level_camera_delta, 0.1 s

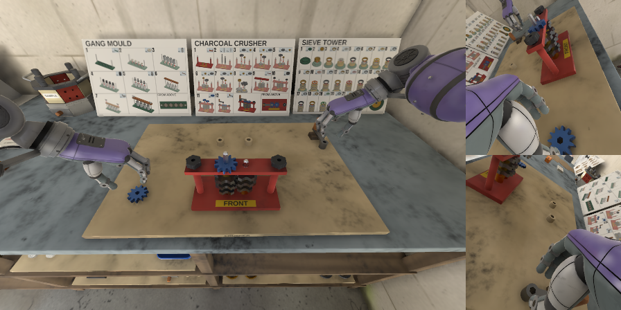R 317 325 425, 1 100 0, -99 1 17, 34, tips 15 23 124, 24 71 125, 6 72 125, -10 40 66. L -253 325 237, 1 100 0, -92 1 -39, 50, tips 15 -14 124, 24 -79 125, 6 -80 125, -10 -40 66. Base. Head 0 45. Camera 406, 0 71 71, 100 0 0

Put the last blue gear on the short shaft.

R500500500t500500500i500500500m500500500r500500500 L499514500500504500501t500499500i500500500m500500500r500500500 B500500500
